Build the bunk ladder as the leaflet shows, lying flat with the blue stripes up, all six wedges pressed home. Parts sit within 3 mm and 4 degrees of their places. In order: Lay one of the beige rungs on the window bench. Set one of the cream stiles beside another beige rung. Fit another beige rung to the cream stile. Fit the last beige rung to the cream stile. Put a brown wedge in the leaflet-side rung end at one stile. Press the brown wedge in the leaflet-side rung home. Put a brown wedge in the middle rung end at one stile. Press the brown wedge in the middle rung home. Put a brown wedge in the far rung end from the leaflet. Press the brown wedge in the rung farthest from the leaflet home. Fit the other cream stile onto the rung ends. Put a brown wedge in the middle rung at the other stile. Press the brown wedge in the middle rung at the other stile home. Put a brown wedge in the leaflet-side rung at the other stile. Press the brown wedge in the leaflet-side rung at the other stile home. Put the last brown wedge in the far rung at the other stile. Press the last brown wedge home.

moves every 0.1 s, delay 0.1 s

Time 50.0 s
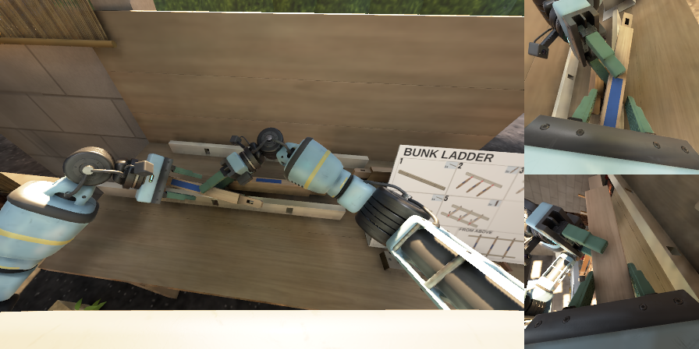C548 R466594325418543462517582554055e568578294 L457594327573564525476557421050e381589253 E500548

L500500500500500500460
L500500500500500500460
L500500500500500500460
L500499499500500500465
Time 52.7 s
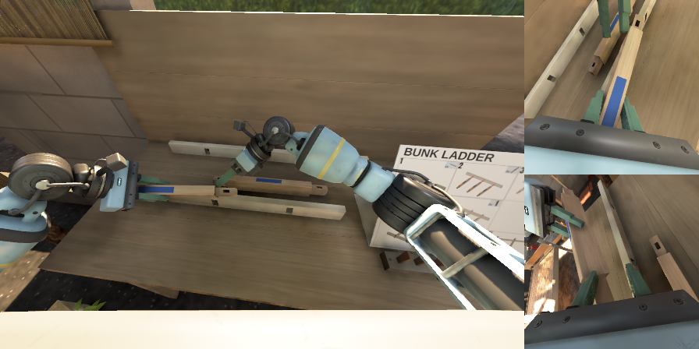C548 R474596335426565485519542589049e575571297 L437595324555573539516537408031e370582240 E500548

R505522494518495495500 L484490513496476494500
R506524493518494494500 L486487516498475491500
R506527493518494493500 L487485518499473489500
R506527492516494493500 L488483520499472487500
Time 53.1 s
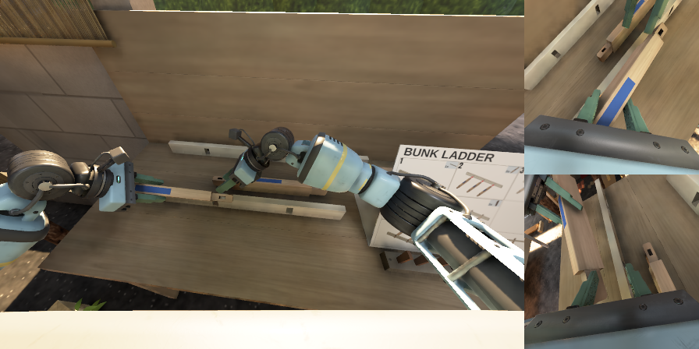C548 R474599335428569501517516597048e579572296 L432596326544579543537528411042e369580241 E500548

R507527491512494493500 L489481522500470485500
R507525490507495493500 L490479525502468483500
R507524489 L492477527504467481500
L492476529505465479500
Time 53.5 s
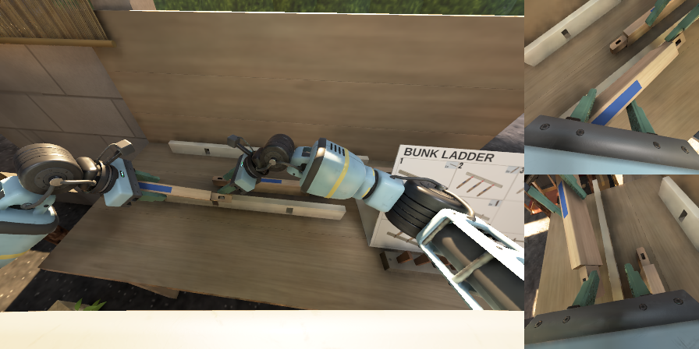C548 R474601336428568512516500599046e582572295 L430597329533584544557519420056e371580246 E500548

L492475530507463478500
L491474531508460477500
L490473534510458476500
R500500499500500500500 L500499500500501500500
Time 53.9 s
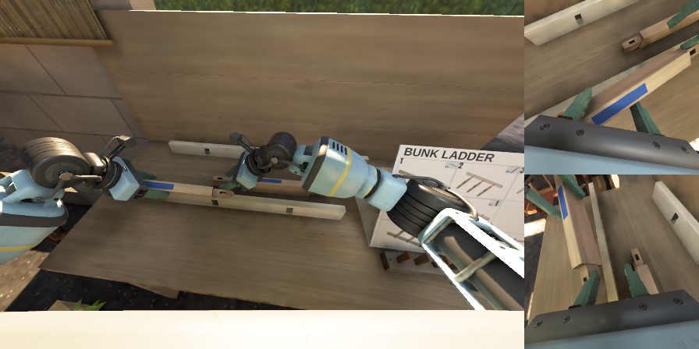C548 R475600339428568515518498598043e583572295 L428598330527586542572511432069e373581248 E500548

R499501498 L501498500503505502500
L505502501504492493500
hold
hold
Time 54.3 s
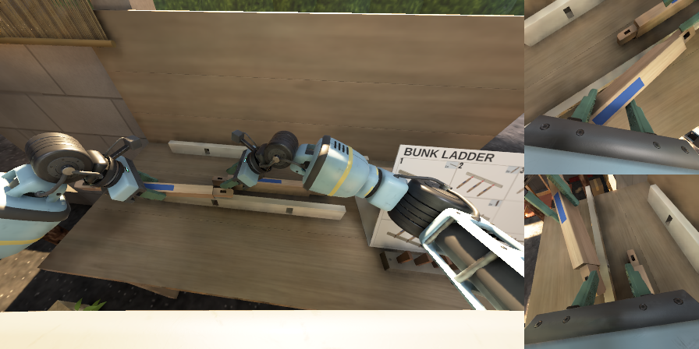C548 R476599340428567517520497598048e583572295 L428598328526589537563513424051e373580251 E500548

L501495507505493495500
L501495508506498497500
L501495507507502499500
L501496505507506500500
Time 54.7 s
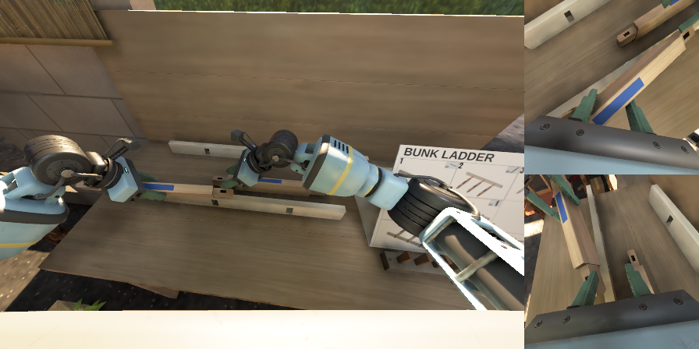C548 R476599340428568516519497598048e583571295 L428598329527588539559517421050e372580249 E500548

L501496504506508501500
L500497503506508503500
L500497503506509503500
L499497503506509503500
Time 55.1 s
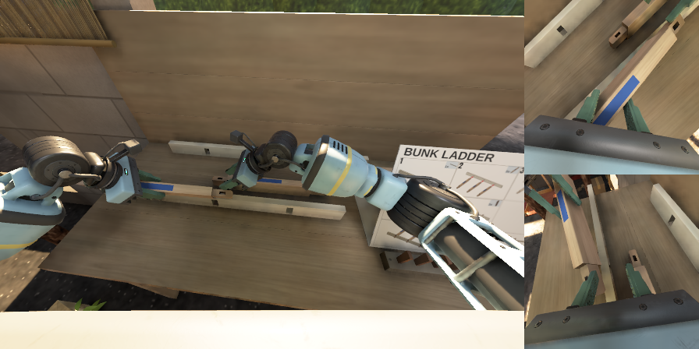C548 R475599339428568516519497598049e583572295 L429598329529587539544524413041e371579249 E500548

R500502497 L499497503506510504500
L499498503506510505500
L499498503505510505500
L498497502504510504500
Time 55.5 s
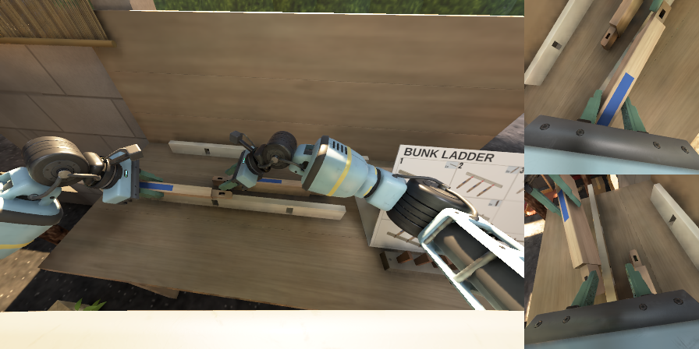C548 R475600339428568515519497598049e583572295 L429598329531587539524533409034e371577248 E500548

L494496500501509502500
L490494498497508500500
L484491495492506498500
L481489493488504496500
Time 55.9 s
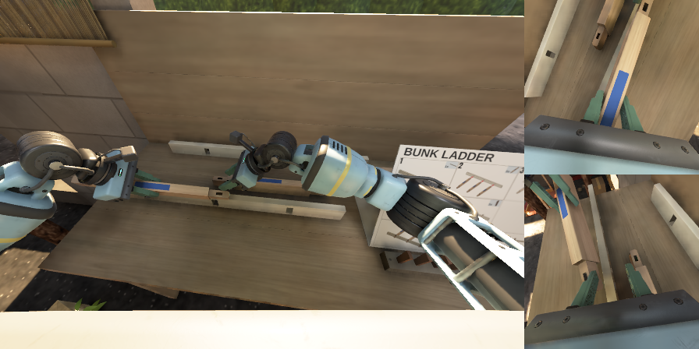C548 R475600339428568515518498598049e583572295 L427597328534589531507531405029e370575249 E500548

L483489495488502495500
L487490497491501496500
L493494498
L498497499
